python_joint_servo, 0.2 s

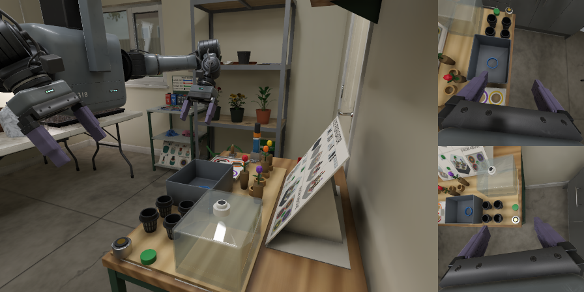R joints 35 94 -11 141 -76 7 -43, 383 -334 286, 44 21 -87, 16 -98 -15, 94. L joints 93 57 -83 123 -66 23 -110, 398 121 249, -7 -55 -83, -100 8 4, 94. Torso joints 550. Base. Camera 802 -651 436, -36 88 -32, 93 37 0
right.servo_j([0.606, 1.641, -0.196, 2.463, -1.318, 0.130, -0.757])
right.gripper.move(0.094)
left.servo_j([1.628, 0.996, -1.443, 2.149, -1.159, 0.405, -1.918])
left.gripper.move(0.094)
torso.move(0.550)
base.move(0.000, 0.000, 0.000)

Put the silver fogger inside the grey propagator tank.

right.servo_j([0.605, 1.636, -0.194, 2.464, -1.321, 0.128, -0.754])
left.servo_j([1.629, 0.998, -1.443, 2.149, -1.161, 0.406, -1.919])
base.move(-0.022, -0.047, 0.000)
